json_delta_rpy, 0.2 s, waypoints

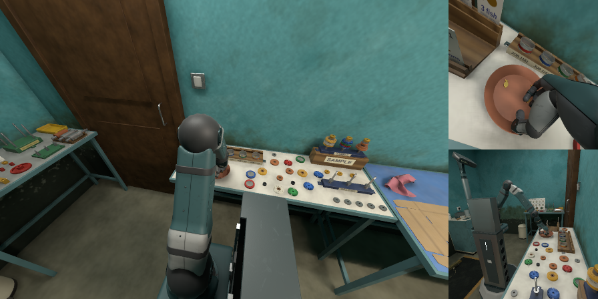R 97 -500 810, 17 18 -97, -21 -95 -21, 12, tips 17 28 107, 17 67 108, 6 44 74. Base. Head -79 39. Camera -44 89 1497, 14 -76 -63, -98 -19 0

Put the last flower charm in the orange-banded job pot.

{"arm": {"position": {"x": 0.0, "y": -2.1, "z": 8.8}, "rotation": {"roll": -0.7, "pitch": 0.9, "yaw": 1.5}, "thumb": {"thumb_x": 0.0, "thumb_y": -0.1, "thumb_z": 0.0}, "index": {"index_x": -0.5, "index_y": 0.4, "index_z": 0.3}, "middle": {"middle_x": 0.1, "middle_y": 0.2, "middle_z": -0.2}}, "base": {"forward": 0.1, "left": 0.0, "turn_left": 0.0}, "head": {"pan": 0.1, "tilt": 0.0}}
